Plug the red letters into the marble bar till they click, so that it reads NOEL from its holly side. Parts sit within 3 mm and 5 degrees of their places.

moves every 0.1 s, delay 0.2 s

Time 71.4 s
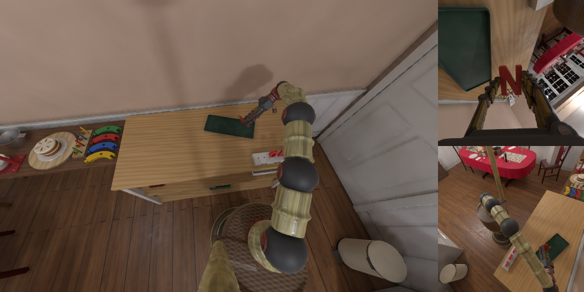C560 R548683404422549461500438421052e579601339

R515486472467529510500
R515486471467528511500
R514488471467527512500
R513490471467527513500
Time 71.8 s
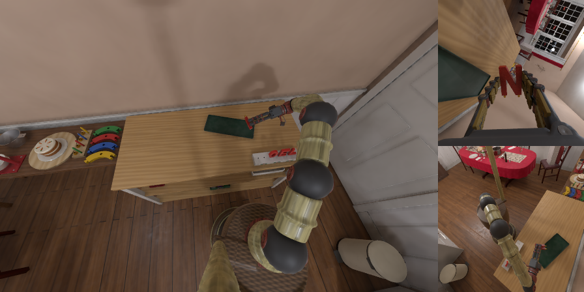C560 R553677394405524482485409461052e590593330

R512491470468526514500
R511493470468525515500
R511494470469525516500
R510496471470525518500
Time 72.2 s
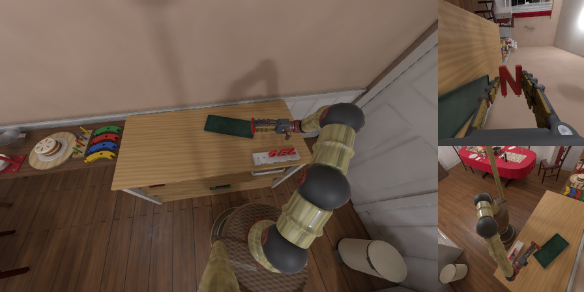C560 R558674384401505509495400504052e596587322

R510497471471525519500
R508500471472524520500
R508503471472524520500
R507506472474525521500
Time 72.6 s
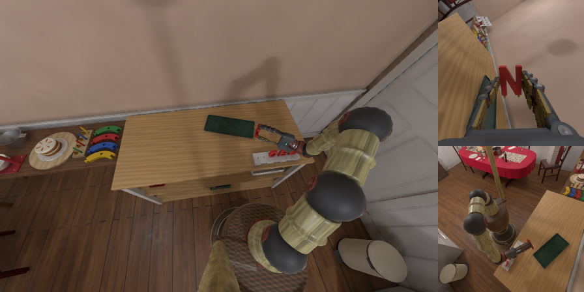C560 R563673372413492549532416544052e604579310

R507509473475526522500
R506514474477526523500
R505520475479527523500
R505529477480528523500
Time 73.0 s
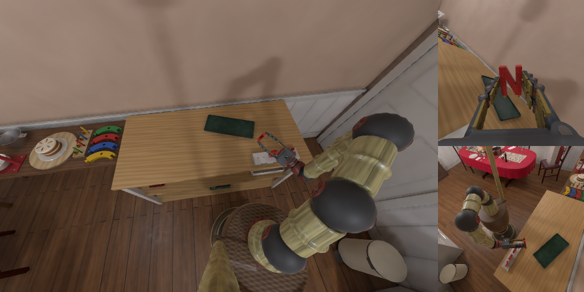C560 R567677361439493579571451550052e607578304

R505537479482528523500
R504540485486523519500
R503539491491517513500
R502530496495510507500
